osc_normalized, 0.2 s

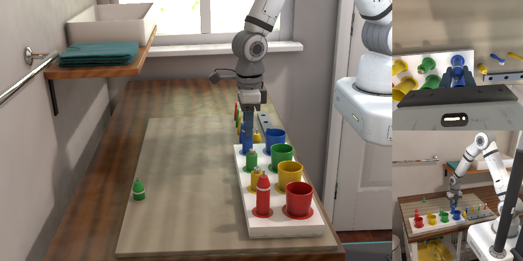R 473 163 106, 1 0 -100, -1 -100 0, 27. Base. Camera 606 1225 570, 0 -92 -40, -100 1 -4

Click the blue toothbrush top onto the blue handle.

[-0.001, 0.003, -0.029, -0.001, -0.007, 0.000, 0.26, 0.000, 0.000, 0.000]
